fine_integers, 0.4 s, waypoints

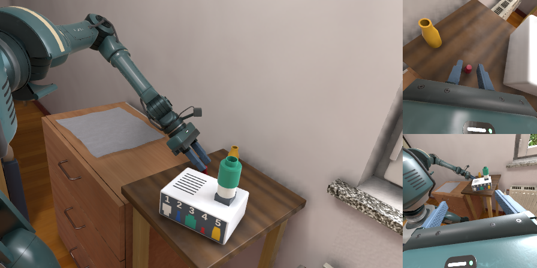R 314 -248 1056, 12 98 -17, 99 -13 -5, 110. L 426 424 819, 73 -13 -68, -18 -98 0, 34. Base. Camera 497 -346 1312, -10 88 -46, 98 17 11
31373,-24787,105577,-14562,-12300,-11703,11000,42606,42395,81907,28012,-2560,12343,3370,0,0,0

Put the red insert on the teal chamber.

31363,-24787,105576,-14559,-12301,-11704,11000,43074,42328,81235,28022,-2558,12346,3370,5,-20,2
